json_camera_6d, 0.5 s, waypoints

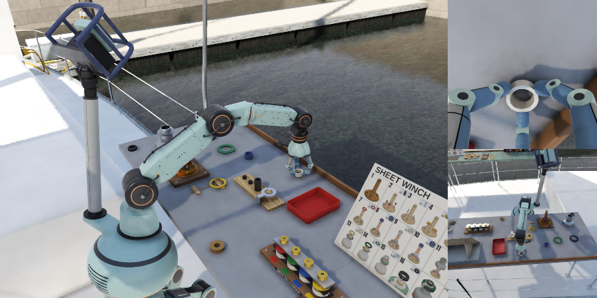R 318 94 1685, 6 87 49, 87 -29 41, 35, tips 0 -25 147, 22 13 146, -23 14 146. Base. Camera 941, -5 -87 -49
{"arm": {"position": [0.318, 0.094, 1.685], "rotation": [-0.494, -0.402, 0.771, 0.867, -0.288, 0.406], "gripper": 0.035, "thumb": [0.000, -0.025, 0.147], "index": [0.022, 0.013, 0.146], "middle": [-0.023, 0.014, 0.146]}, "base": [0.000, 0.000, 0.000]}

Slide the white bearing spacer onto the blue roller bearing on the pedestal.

{"arm": {"position": [0.248, 0.014, 1.649], "rotation": [-0.494, -0.402, 0.771, 0.867, -0.288, 0.406], "gripper": 0.020, "thumb": [0.000, -0.016, 0.144], "index": [0.011, 0.006, 0.142], "middle": [-0.013, 0.007, 0.142]}, "base": [0.000, 0.000, 0.000]}
